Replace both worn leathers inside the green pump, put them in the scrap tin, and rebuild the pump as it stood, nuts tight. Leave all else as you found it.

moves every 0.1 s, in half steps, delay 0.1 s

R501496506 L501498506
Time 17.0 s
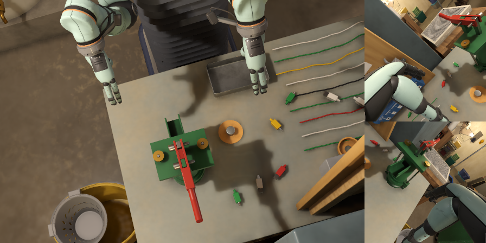C571 R430767364500600500526500404081t513490603i518589604m503590605e430783426 L517750360500600500473500596081t513510603i518411604m503411605e522761431

R502502504 L499504504e526496491
R502518504e484522488 L502520504e558506487
R503534502e508534489 L503536502e578516484
R502540501e531536490 L503542502e585516479
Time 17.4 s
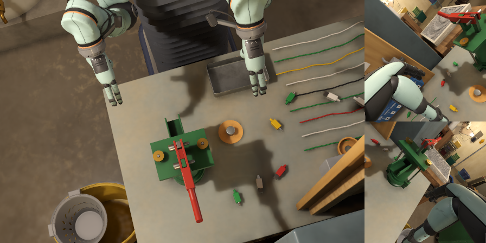C571 R430772364500600500526500404081t513490603i518589604m503590605e431787427 L516755360501600500473500596081t513510603i518411604m503411605e532765430

R503538502e541532487 L504538505e585506479
R503530502502500501500e522528486 L504524508e554502482
R501514506e496516488 L501504508e518498485
Re482506490 L496492509
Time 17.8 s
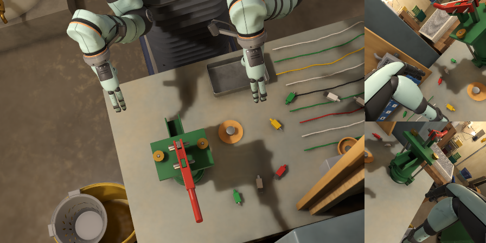C571 R431779363501600501526501404081t513490603i518589604m503590605e440792426 L517761360500600500473500596081t513510603i518411604m503410605e544768427

hold
hold
R500498503 L503498507
L504498505
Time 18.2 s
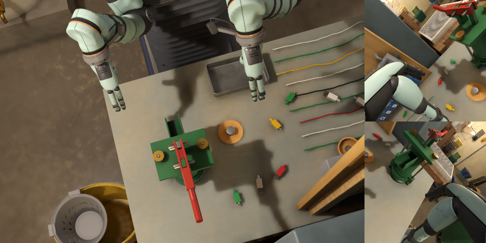C571 R430779364500600501526501404081t513490603i518589604m503590605e439792426 L517761360500600500473500596081t513510603i518411604m503410605e544767427

Ri499500500m500496500
Ri498500500m500476497
Ri496500500m501455480
Ri496500500m501454466
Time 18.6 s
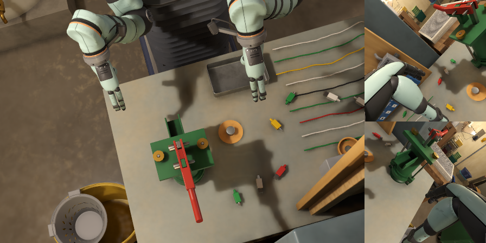C571 R430779364500600501526501404076t513490603i516589604m504567602e439792426 L517761360500600500473500596081t513510603i518411604m503410605e544767427

Rm501470461
Rm500488477
Rm500497491
Rm501499495
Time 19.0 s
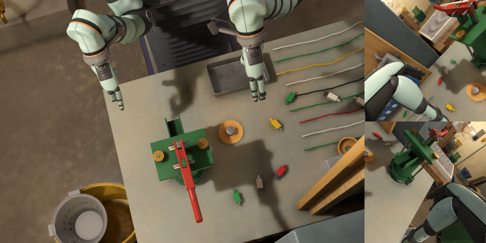C571 R430779364500600501526501404060t513490603i513588604m504537566e439792426 L517761360500600500473500596081t513510603i518411604m503410605e544767427

R503494502t500502501i500498501
R514486490t500507501i500492501
R527476475t500511501i500488501m500500499e472492463
R545460456t500512501i500488500e460482442
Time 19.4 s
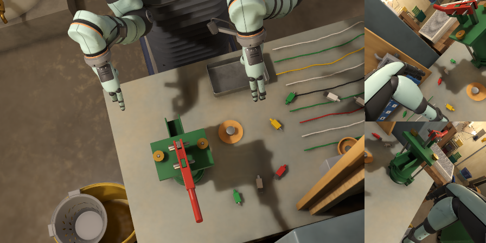C571 R434776359500600501526501404049t513496604i513578606m505536562e439791423 L517761360500600500473500596081t513510603i518411604m503410605e544767427

R556446441i500489500e451468424
R562438433t500507500i499489500e439456413
R561436431498502503500t500504498i500488500e438444410
R566432431t500507499i500490500e428430408
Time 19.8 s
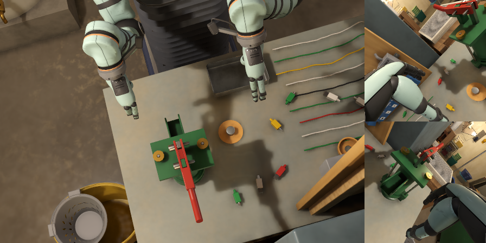C571 R446765345498600502526502403034t513505605i513566606m505536562e433781407 L517761360500600500473500596081t513510603i518411604m503410605e544767427

R571432430t500508500i500495500e424416410
R569440429t500510500i500497500e448406424
R568446428t500503500i500495499
R561464438t501520496i503477493m500500498
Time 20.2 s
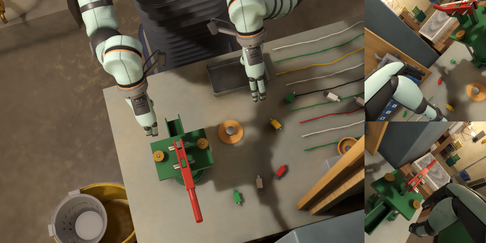C571 R462752326498600502525503403021t513514605i513559605m505536562e426761391 L517761360500600500473500596081t513510603i518411604m503410605e544767427

R549486451495502497500t500502500i499500500m500500501
R532508471t500507499i500497500m500500501
R515524489t499496501i498512503m500500501
R507520500
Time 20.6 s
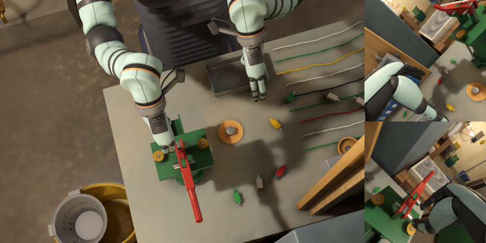C571 R468754320498600501524501403012t513521604i513554605m505536563e427754389 L517761360500600500473500596081t513510603i518411604m503410605e544767427

R502508504
Ri500503500
hold
hold
hold
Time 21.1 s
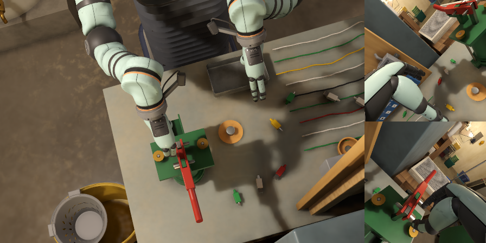C571 R468756319499600500524500403017t513519604i513560605m505536562e426756389 L517761360500600500473500596081t513510603i518411604m503410605e544767427

R503496507
R503494510
R505494511
hold
hold
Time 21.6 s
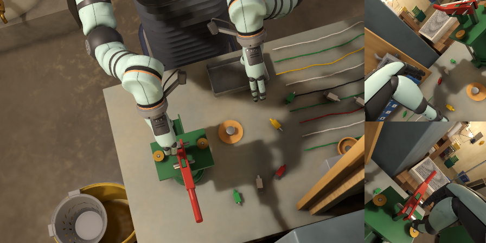C571 R469755320499600500524500403017t513519604i513560605m505536562e427756389 L517761360500600500473500596081t513510603i518411604m503410605e544767427

hold
R498514503
R493528503501498498500t500503500i500498500
R495532504t500505500i500496500
R499528504t500505500i500496500
